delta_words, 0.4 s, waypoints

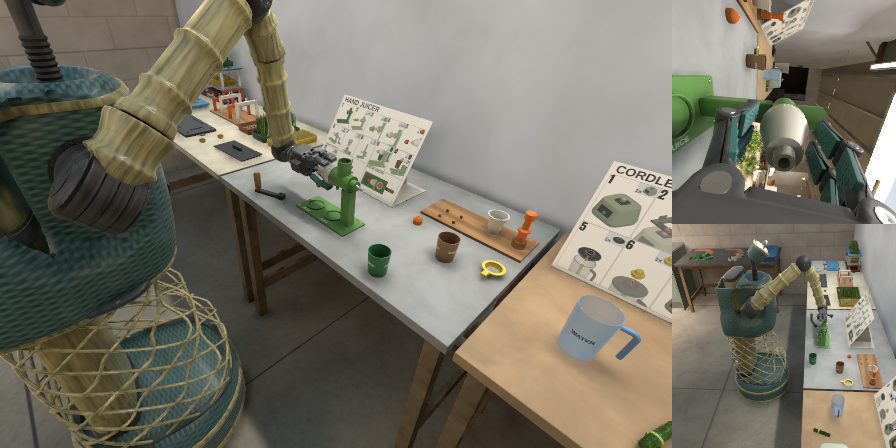R -7 436 908, 68 0 -74, -15 -98 -14, 70. Base. Camera 586, 2 56 83, 100 -3 0

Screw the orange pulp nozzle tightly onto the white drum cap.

R left 20 away 50 tipaway 1 B500500500
